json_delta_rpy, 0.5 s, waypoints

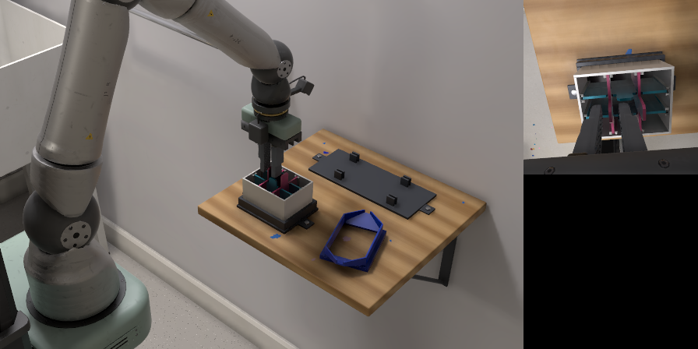R 455 -66 91, 0 0 -100, 0 -100 0, 18. Base. Camera -418 -851 899, 60 56 -57, 68 -73 0

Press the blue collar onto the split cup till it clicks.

{"arm": {"position": {"x": 2.6, "y": -24.9, "z": 30.0}, "rotation": {"roll": 0.5, "pitch": 0.2, "yaw": 0.0}, "grip": 0.52}, "base": {"forward": -0.3, "left": 0.0, "turn_left": 0.0}}
